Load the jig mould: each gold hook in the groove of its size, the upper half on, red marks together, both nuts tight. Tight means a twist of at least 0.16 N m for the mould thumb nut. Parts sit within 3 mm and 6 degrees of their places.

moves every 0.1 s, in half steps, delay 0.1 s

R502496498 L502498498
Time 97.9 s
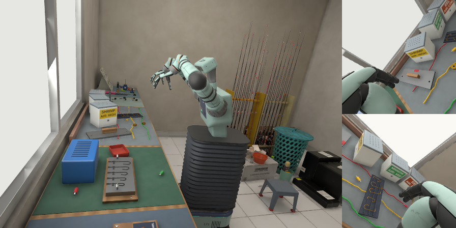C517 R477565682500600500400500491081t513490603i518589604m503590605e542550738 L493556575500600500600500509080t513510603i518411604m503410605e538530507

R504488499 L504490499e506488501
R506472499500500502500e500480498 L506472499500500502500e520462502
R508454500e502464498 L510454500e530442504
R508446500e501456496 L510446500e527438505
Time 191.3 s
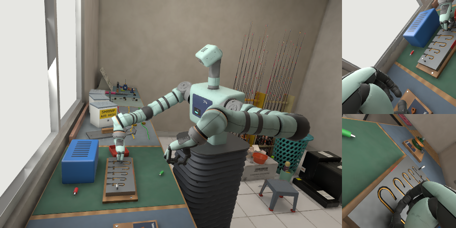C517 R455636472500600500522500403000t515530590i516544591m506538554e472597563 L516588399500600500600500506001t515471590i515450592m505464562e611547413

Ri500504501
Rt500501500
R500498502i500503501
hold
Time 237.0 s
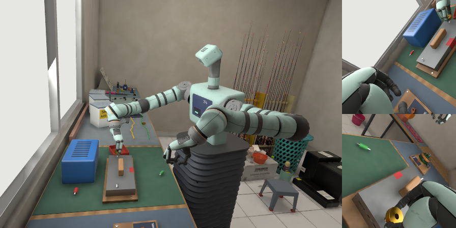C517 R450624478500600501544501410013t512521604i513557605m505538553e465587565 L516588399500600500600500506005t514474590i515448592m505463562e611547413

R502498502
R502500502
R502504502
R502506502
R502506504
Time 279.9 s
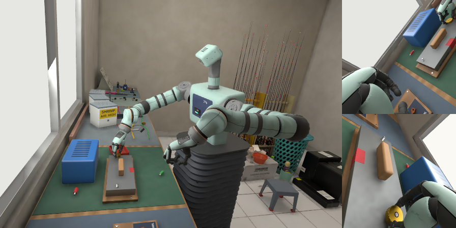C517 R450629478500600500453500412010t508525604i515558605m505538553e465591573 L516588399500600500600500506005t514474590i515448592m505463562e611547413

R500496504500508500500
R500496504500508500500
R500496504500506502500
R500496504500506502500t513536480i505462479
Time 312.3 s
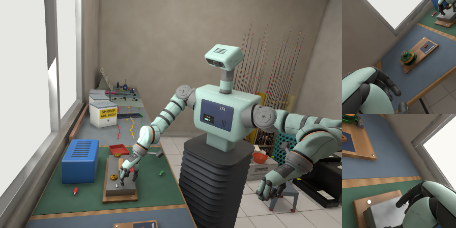C517 R474628426500600500428500430025t513513604i513565605m505537562e488610513 L579588367500600500592500540005t514474590i515448592m505463562e664547414

hold
R499494502500496500500t500501500
R497486501500478500500t500505500i500496500
R494478499500456500500t500501500i500499500
R486482498500438500500t500504500i500496500
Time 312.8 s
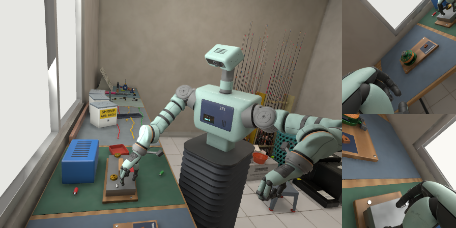C517 R474626426500600500437500422022t513516604i513564605m505537562e484608514 L580588367500600500592500540005t514474590i515448592m505463562e664547414

R480490495498428499500t500499500i500501500
R477496492498424499500
R476496491498422499500t500498500
R476496491500424500500
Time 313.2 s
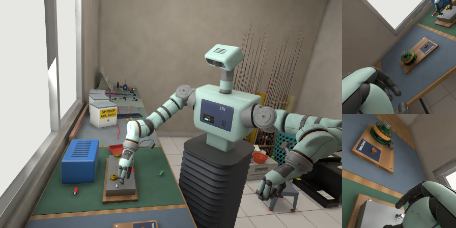C517 R470625424499600500487500401022t513515604i513564605m505537562e476601517 L579588368500600500592500540005t514474590i515448592m505463562e664547414

R477496492500424500500
R482502492499424497500
R485508493498428499500
R492512498498446499500
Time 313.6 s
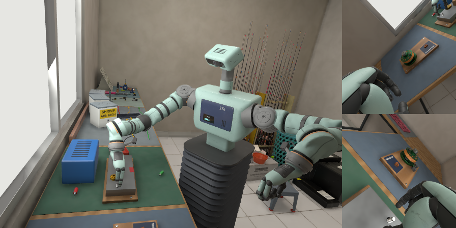C517 R465626421500600500543500410023t513515604i513564605m505537562e475592508 L580588367500600500592500540005t514474590i515448592m505463562e664547414

R498512504500464500500
R500506504499482502500
hold
hold
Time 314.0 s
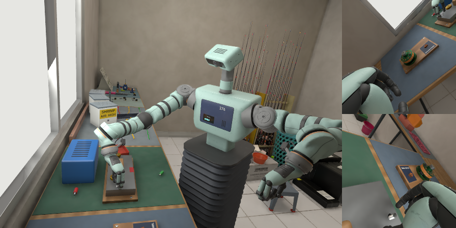C517 R464628421500600500563499423023t513515604i513564605m505537562e476589504 L580588367500600500592500540005t514474590i515448592m505463562e664547414

R500496504500500500500t500503500i500498500
Rt500505500i500496500
Ri500496500
Rt500504500i500496500
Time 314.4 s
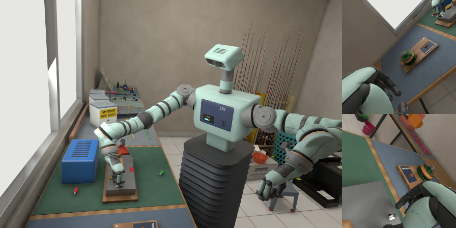C517 R464628421500600500563500423018t513518604i513561605m505537562e476589504 L580588367500600500592500540005t514474590i515448592m505463562e664547414

Rt500504500i500496500
Rt500504500i500496500
Rt500504500i500496500
Rt500504500i500496500
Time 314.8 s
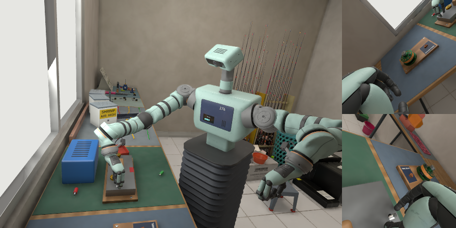C517 R464628421500600500563500423011t513523604i513556605m505537562e476589504 L580588367500600500592500540005t514474590i515448592m505463562e664547414

Rt500504500i500496500
Rt500504500i500496500
Rt500504500i500496500
Rt500504500i500495500
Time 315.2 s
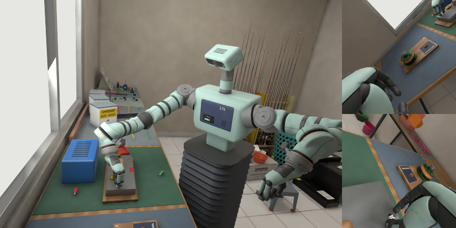C517 R464628421500600500563500423004t513527604i513552605m505537562e476589504 L580588367500600500592500540005t514474590i515448592m505463562e664547414

Rt499504500i500495500
Rt499504500i500495500
Rt500504500i501497500
Rt500501499
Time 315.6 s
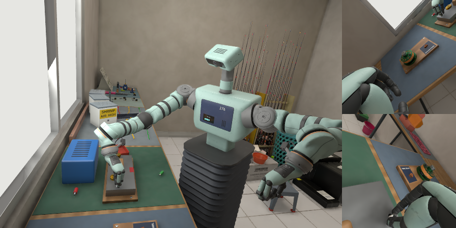C517 R464628421500600500563500423000t513531605i514548606m505537562e476589504 L580588367500600500592500540005t514474590i515448592m505463562e664547414

Rt501512496i502487495m500500499
Rt503522489i504477488m500500497
R501498503500504500500t504529485i506471483
R498496504500522500500t503525487i505475486m500500497
R498496504500540500500t504527485i506473484m500500497
R498496504500548500500
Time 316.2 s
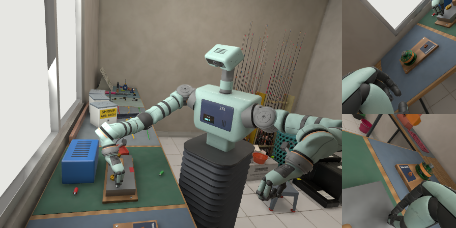C517 R464629421500600500554500416000t512533604i514546605m506537559e475592508 L580588367500600500592500540005t514474590i515448592m505463562e664547414

R497496503500548500500m500500497
R497496501497530501500t506527486
hold
R495496502500502500500i505475485m500500498
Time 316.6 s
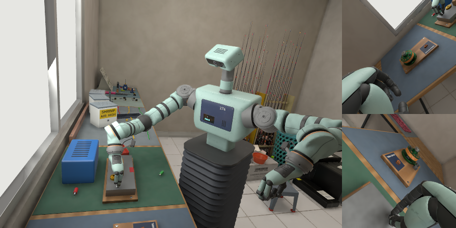C517 R465629421500600499530499405000t510533603i514544605m506537556e475596512 L580588368500600500592500540005t514474590i515448592m505463562e664547414

hold
Rt508528485m500500498
R497494503
R497486503
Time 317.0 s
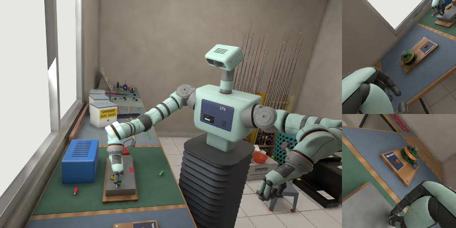C517 R465628421500600500530500405000t510533603i515544605m506537553e475596512 L580588367500600500592500540005t514474590i515448592m505463562e664548414

R495476502
R495472502t509528485m500501499
R492478503t502524487i505476485
hold
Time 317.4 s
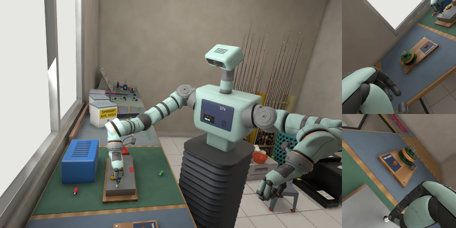C517 R464625421500600500530500405000t515537602i514543604m506538553e473594512 L580588367500600500592500540005t514474590i515448592m505463562e664547414

Rt498497502i500502501m500499510
Rt498500502i500499501
Rt499501501
Rt501513495i502487494m500500501
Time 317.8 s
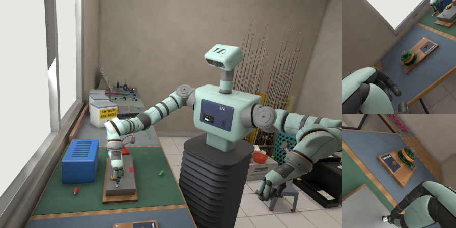C517 R464624421500600500530500405000t513535605i514545606m506536562e473594512 L580588367500600500592500540005t514474590i515448592m505463562e664547414

Rt503523489i505477488m500500497
Rt502517493i503484492m500500498
Rt501498499i501502499m499500500
Rt501481500i499519501m500500502
Rt500477500i498522501m500500502
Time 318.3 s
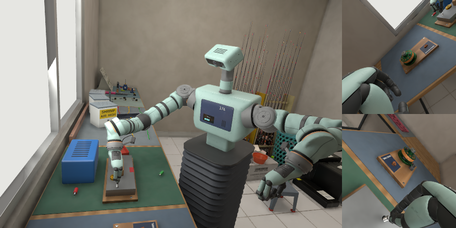C517 R464624421500600500530500405000t512535604i515545605m505536560e473594512 L579588367500600500592500540005t514474590i515448592m505463562e664547414

hold
Rm500500501
Rt500497500
Ri500500499
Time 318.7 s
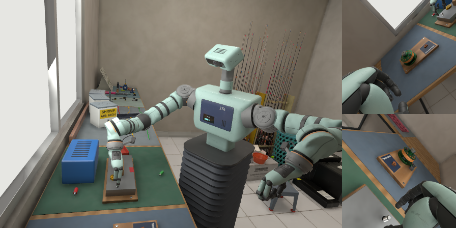C517 R464624421500600500530500405024t512514604i513565606m505536562e473594512 L580588367500600500592500540005t514474590i515448592m505463562e664547414

hold
Rt501501501
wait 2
R501502503500518500500
R501508503500536500500
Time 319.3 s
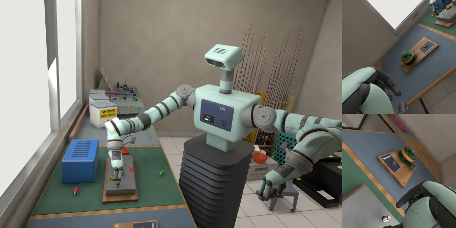C517 R464625421500600500524500403023t513514605i513565605m505536562e473595512 L580588367500600500592500540005t514474590i515448592m505463562e664547414

R500512504500544500500
R500512504500548500500
R500510504500538500500
R501506503499526502500
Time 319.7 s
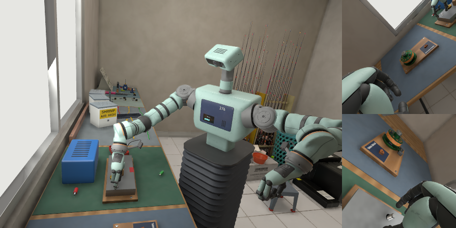C517 R464628421500600500492500400023t513515605i513565605m505536562e474599515 L580588367500600500592500540005t514474590i515448592m505463562e664547414

hold
R501498503500504500500
hold
hold
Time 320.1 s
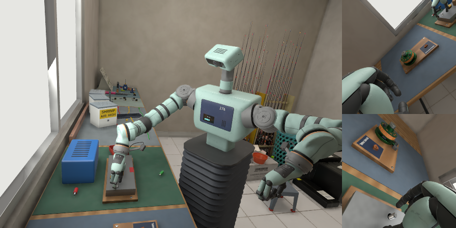C517 R464628421500600500486500401023t513515605i513565605m505536562e475600516 L580588367500600500592500540005t514474590i515448592m505463562e664547414

Rt500504499i500498500
Rt500506499i500496500
Ri500496500
Rt500504500i500496500
Rt500503500i500496500
Rt500503500i500496500
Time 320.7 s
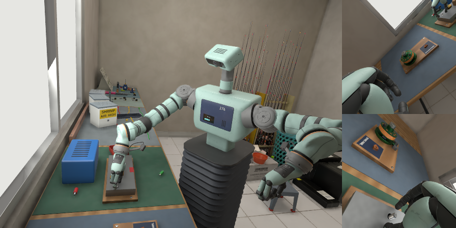C517 R464628421500600500486500401015t513521604i513560605m505536562e475600516 L580588367500600500592500540005t514474590i515448592m505463562e664547414

Rt500503500i500496500
Rt500503500i500496500
Rt500503500i500496500
Rt500503500i500496500
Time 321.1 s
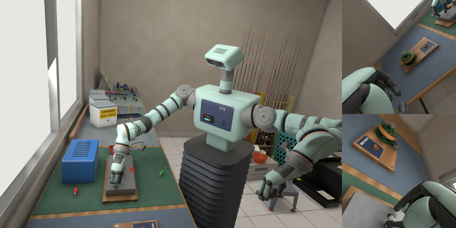C517 R464628421500600500486500401009t513524604i513555605m505536562e475600516 L580588367500600500592500540005t514474590i515448592m505463562e664547414

Rt499503500i500496500
Rt499503500i500496500
Rt499504500i500496500
Rt500504500i500495500
